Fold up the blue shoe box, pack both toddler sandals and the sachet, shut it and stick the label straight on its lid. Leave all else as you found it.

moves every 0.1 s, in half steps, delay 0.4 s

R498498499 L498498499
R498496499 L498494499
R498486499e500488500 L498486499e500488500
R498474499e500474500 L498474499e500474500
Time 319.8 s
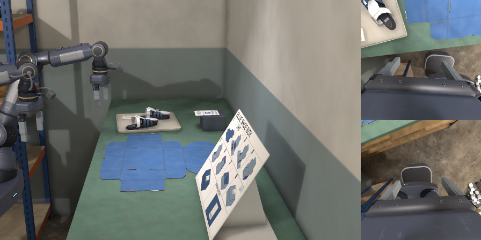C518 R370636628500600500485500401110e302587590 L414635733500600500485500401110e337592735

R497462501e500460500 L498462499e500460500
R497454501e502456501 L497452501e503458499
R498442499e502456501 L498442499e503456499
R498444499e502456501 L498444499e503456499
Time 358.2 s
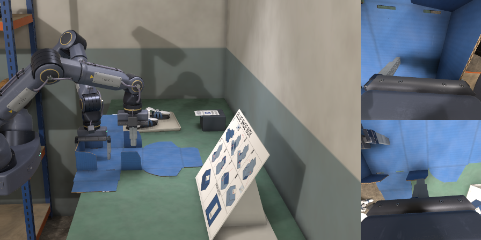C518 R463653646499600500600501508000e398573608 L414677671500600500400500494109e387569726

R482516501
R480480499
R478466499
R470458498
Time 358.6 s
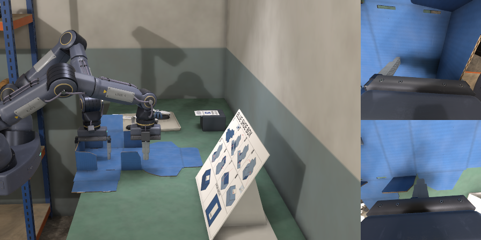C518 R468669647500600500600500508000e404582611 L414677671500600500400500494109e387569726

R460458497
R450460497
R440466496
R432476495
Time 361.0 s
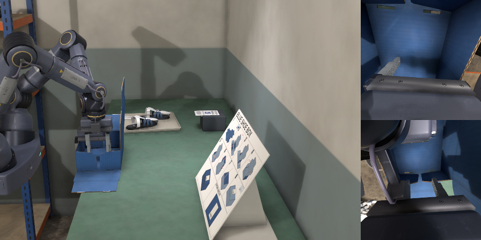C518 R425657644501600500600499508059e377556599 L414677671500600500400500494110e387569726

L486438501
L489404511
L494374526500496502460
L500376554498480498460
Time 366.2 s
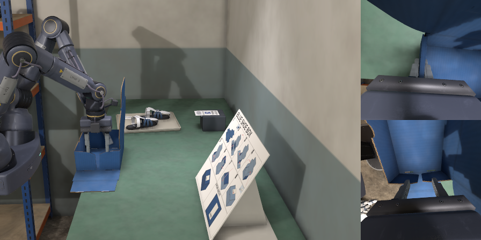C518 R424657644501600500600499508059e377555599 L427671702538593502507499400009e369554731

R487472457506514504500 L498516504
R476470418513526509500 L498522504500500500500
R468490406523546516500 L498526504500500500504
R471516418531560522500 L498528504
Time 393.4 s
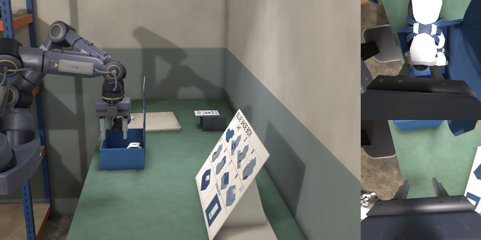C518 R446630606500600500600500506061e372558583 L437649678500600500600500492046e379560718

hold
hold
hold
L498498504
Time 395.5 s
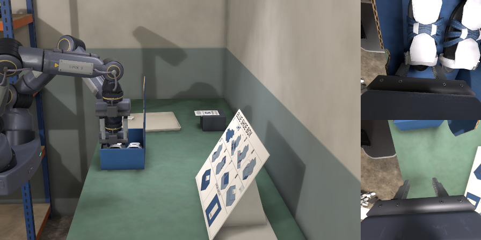C518 R446630606500600500600500506061e372558583 L436676665500600500600500506056e389571707

L519378517500506500505
L514418559500522500500
L505460605500540500500e481482579
L495492632500550502500
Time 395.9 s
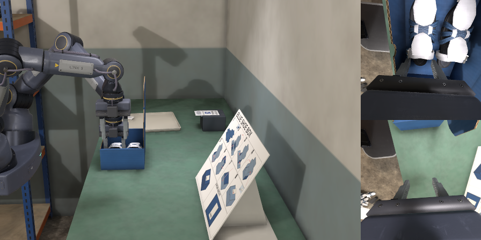C518 R446630606500600500600500506061e372558583 L437662665500600500600500506056e383564710

L493498634500552500500
L491500634500552500500
L491500634502550500500
L491500634502552500500
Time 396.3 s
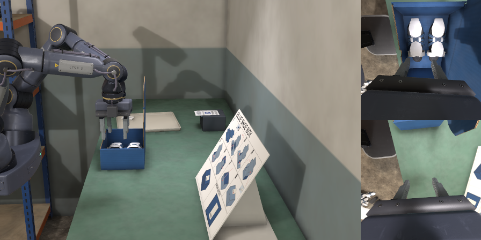C518 R446630606500600500600500506061e372558583 L440648680501600500599499487061e378560724

L491500632500552500500
L491500634500552500500
L493500634500552500500e474510560
L493502630502552500500e478514557
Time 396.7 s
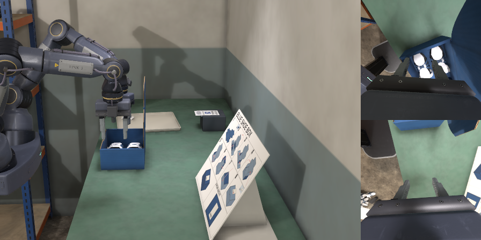C518 R446630606500600500600500506061e372558583 L438648707500600500588500452061e371558739

L491504632502552500500
L489506636502552500500
L489506630500552500500
L491506632500552500500
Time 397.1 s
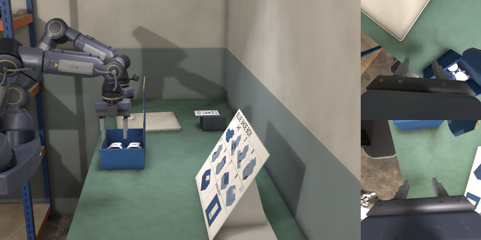C518 R446630606500600500600500506061e372558583 L437649734501600499565499424061e365560751

L491506630502552500500
L489508632502552500500
L489508632502552500500
L491508634500552500500
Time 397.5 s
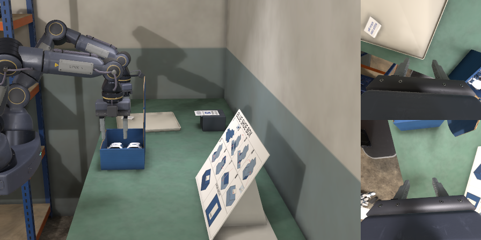C518 R446630606500600500600500506061e372558583 L435650762500600499532499405061e362563761

L491506626500550500500
L493504580502532500500
L496500530502514498500
hold
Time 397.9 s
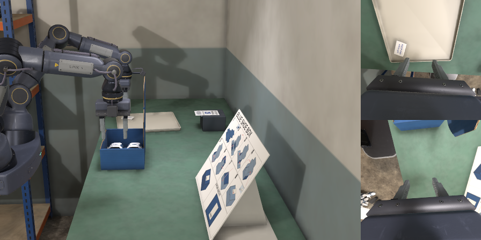C518 R446630606500600500600500506061e372558583 L434652789500600500496500400061e362571770

hold
hold
hold
L498496496
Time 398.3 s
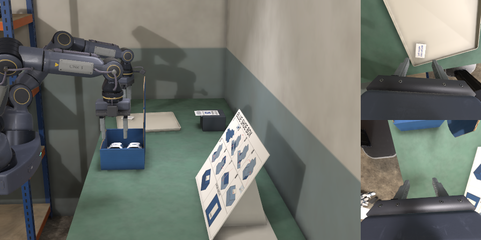C518 R446630606500600500600500506061e372558583 L433653803500600500477500403061e362575773

L498496494
hold
hold
hold
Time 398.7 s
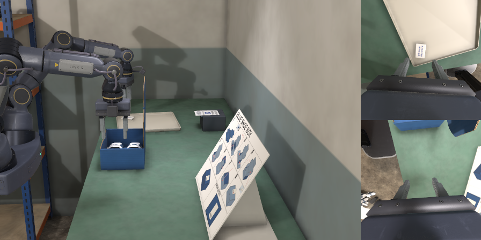C518 R446630607500600500600500506061e372558583 L433653803500600500477500403061e362575773

L498538502e507520513
L500578504e513536521
L498602504
L500588500
L498566500
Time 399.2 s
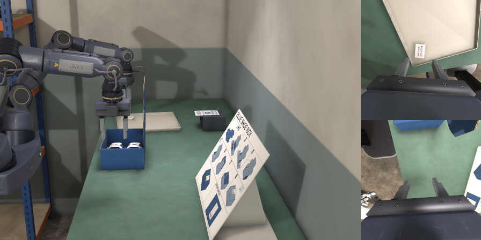C518 R446630607500600500600500506061e372558583 L433653803501600500477500403061e362576773

L498546498500500500495
L498520500
hold
L498498500500500500495
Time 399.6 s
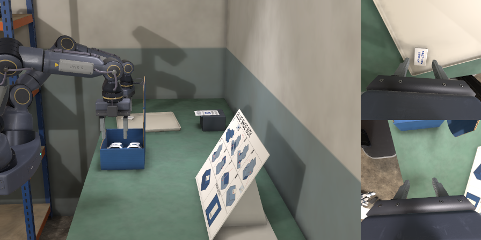C518 R446630607500600500600500506061e372558583 L433672803500600500477500403061e366583777

hold
L500498498500500500495
hold
L498498498500500500495
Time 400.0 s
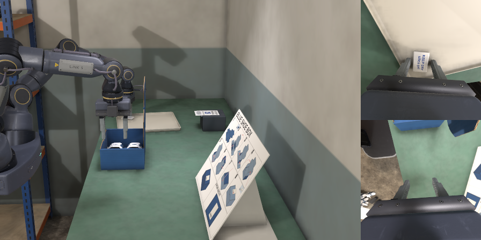C518 R446630607500600500600500506061e372558583 L433676803500600500477500403052e366585778

hold
L498498498500500498495
hold
L498496500500500500495
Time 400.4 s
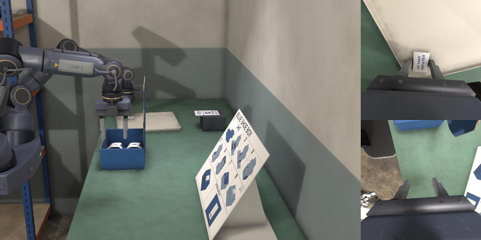C518 R446630607500600500600500506061e372558583 L433676803500600500477500403042e366585778

L498498500
hold
L498496498502500500495
L498486498
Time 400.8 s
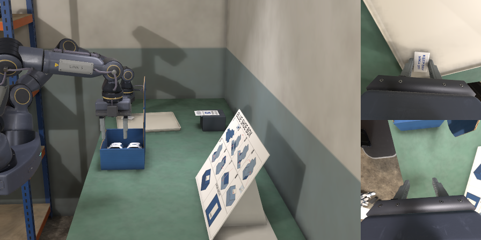C518 R446630607500600500600500506061e372558583 L433676803501600500477500403038e366585778

L498470494500502500500
L500440476500506500505
L502416448500514500500
L504426410500522500500
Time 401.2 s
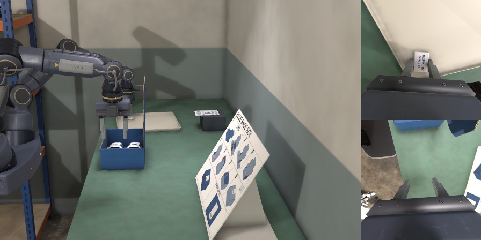C518 R446630607500600500600500506061e372558583 L433676803500600500477500403037e366584777

L506452382500530500500
L505470368500534500500e494464470
L505474370498534500500
L505474372498534500500
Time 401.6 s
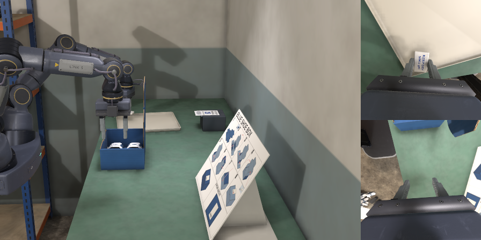C518 R446630607500600500600500506061e372558583 L433664796500600500471500404036e363575772

L507474370500532500500
L507472368500534500500
L507472372500534502500
L507474368498534500500
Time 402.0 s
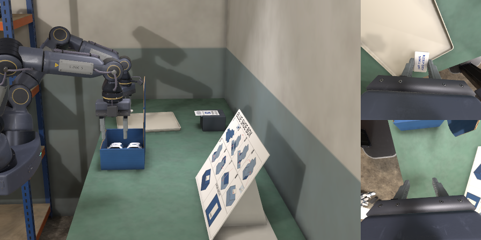C518 R446630606500600500600500506061e372558583 L435657770500600500449500414036e362568766

L507480368500532500500e534502470
L509486368500532500500
L513492369500534500500
L513496369498534500500
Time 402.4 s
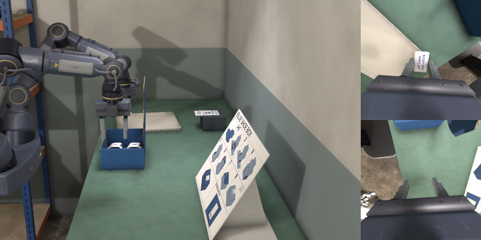C518 R446630606500600500600500506061e372558583 L437652743500600500429500429036e366564758

L513498371498534500500
L513498367500534500500
L515500369500534500500
L515500369500534500500
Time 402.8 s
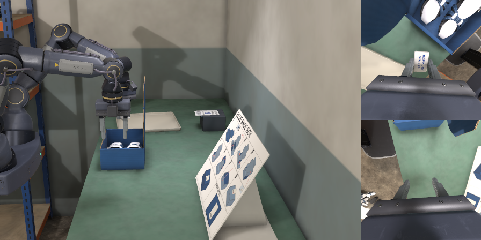C518 R446630606500600500600500506061e372558583 L439649716500600501415500448036e375566750

L515498369498532498500e553536423
L513498367498534498500
L512500377500532498500
L507500420500520500500
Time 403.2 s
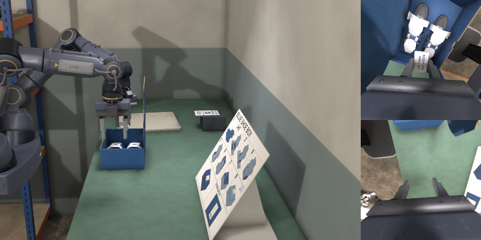C518 R446630606500600500600500506061e372558583 L442650688499600500405500470036e387571736

L502498470
hold
hold
hold
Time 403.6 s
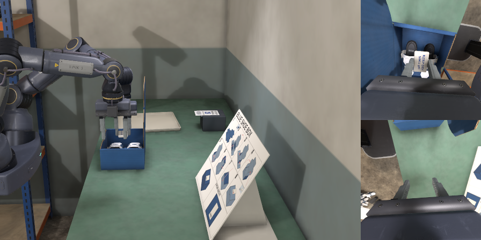C518 R446630606500600500600500506061e372558583 L445650661500600501400500493036e395578719

hold
L496500504
L496500506
hold
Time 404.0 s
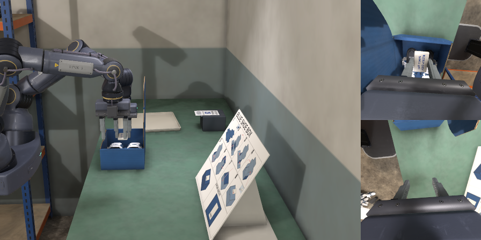C518 R446630606500600500600500506061e372558583 L446649661500600500400500493036e395578719

hold
hold
R505498508 L500540502
R513498515 L500580504
R517498517 L500598504
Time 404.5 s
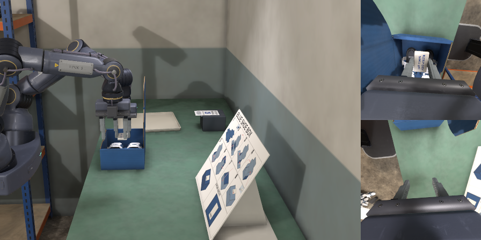C518 R446630606500600500600500506061e372558583 L445650661500600500400500493036e395578720

R515498515 L498590504
R515498515 L498564500
R515498517 L498542502500500498513
R517496517e524516504 L498520502
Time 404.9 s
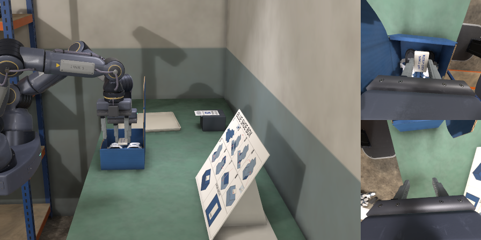C518 R448630608500600500600500506061e374559584 L446660661499600500400499493036e398582719

R515498517 L498496502
R515498515 L498444500e491484509
R517498517 L498394502498500500524
R515496517 L497374520
